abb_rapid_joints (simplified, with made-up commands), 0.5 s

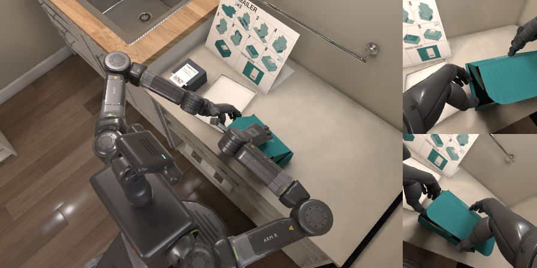R joints 93 21 -81 119 52 -99 87, 443 0 943, 4 0 -100, 100 6 4, 96, tips 15 -12 123, 21 96 126, 4 106 125, -13 107 121, -28 104 103. L joints 95 59 -104 125 47 -45 100, 461 120 867, -1 -52 -85, -100 -6 5, 45, tips 16 -17 124, 21 -77 125, 4 -77 125, -13 -78 122, -27 -79 110. Torso joints 228. Base. Camera 65 -318 1979, 22 40 -89, 78 -63 -9
T_ROB_R: MoveAbsJ [92.6,21.0,-80.7,118.7,51.7,-99.2,87.5], v10, fine, tool0;
T_ROB_R: g_MoveTo 96.0;
T_ROB_R: Set_thumb [14.8,-12.4,122.9];
T_ROB_R: Set_index [20.7,96.3,126.5];
T_ROB_R: Set_middle [4.1,106.0,125.1];
T_ROB_R: Set_ring [-12.7,107.0,121.4];
T_ROB_R: Set_little [-27.5,103.7,102.6];
T_ROB_L: MoveAbsJ [95.2,58.6,-104.0,125.2,46.8,-45.0,99.8], v10, fine, tool0;
T_ROB_L: g_MoveTo 44.8;
T_ROB_L: Set_thumb [15.7,-17.3,124.5];
T_ROB_L: Set_index [20.9,-77.4,125.1];
T_ROB_L: Set_middle [4.3,-76.8,125.5];
T_ROB_L: Set_ring [-12.8,-77.6,122.0];
T_ROB_L: Set_little [-27.4,-79.0,109.6];
Set_torso [227.6];
Set_base [0.0,0.0,0.0];

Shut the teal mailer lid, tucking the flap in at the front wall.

T_ROB_R: MoveAbsJ [91.6,21.3,-83.4,121.9,44.6,-99.0,90.4], v30, fine, tool0;
T_ROB_R: g_MoveTo 78.6;
T_ROB_R: Set_thumb [14.9,2.4,124.2];
T_ROB_R: Set_index [20.7,100.1,125.4];
T_ROB_R: Set_middle [4.2,93.5,125.1];
T_ROB_R: Set_ring [-12.6,91.3,121.5];
T_ROB_R: Set_little [-27.5,86.9,108.8];
T_ROB_L: MoveAbsJ [94.3,58.3,-104.2,124.9,45.3,-45.0,100.4], v20, fine, tool0;
T_ROB_L: g_MoveTo 44.1;
T_ROB_L: Set_thumb [9.2,-18.6,124.3];
T_ROB_L: Set_index [20.9,-78.4,126.1];
T_ROB_L: Set_ring [-12.8,-77.7,122.0];
T_ROB_L: Set_little [-27.8,-79.0,109.1];
Set_base [0.1,0.0,0.0];
